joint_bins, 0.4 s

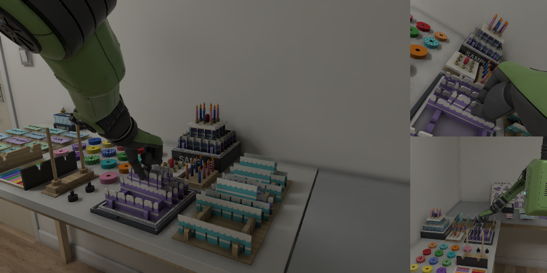R joints -46 77 127 -41 86, 358 -352 83, 12 5 -99, 98 -17 11, 0, tips 15 41 124, 16 54 126, 7 44 66, -10 41 59. Torso joints 803. Base. Camera -161 -729 367, 88 37 -29, 39 -92 0

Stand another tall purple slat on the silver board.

128 127 128 128 128 0 128 128 128 128 128 128 128 128 128 128 128 128 130 128 128 128
